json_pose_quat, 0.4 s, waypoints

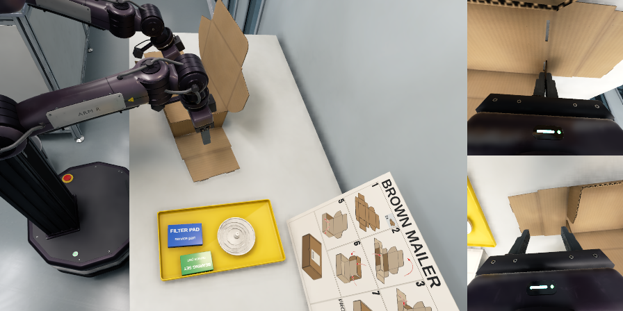R 428 -189 962, 20 1 -98, -3 100 0, 65. L 460 123 904, 45 1 -89, -3 100 0, 2. Base. Camera 242 -641 1589, 32 46 -83, 92 -35 16
{"right": {"position": [0.428, -0.189, 0.962], "rotation": [0.100, -0.013, 0.995, 0.002], "gripper": 0.065}, "left": {"position": [0.460, 0.123, 0.904], "rotation": [0.233, -0.017, 0.972, 0.002], "gripper": 0.002}, "base": [0.000, 0.000, 0.000]}

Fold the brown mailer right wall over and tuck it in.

{"right": {"position": [0.444, -0.292, 0.915], "rotation": [0.053, -0.011, 0.999, -0.001]}, "left": {"position": [0.459, 0.121, 0.898], "rotation": [0.226, -0.012, 0.974, 0.001], "gripper": 0.000}}
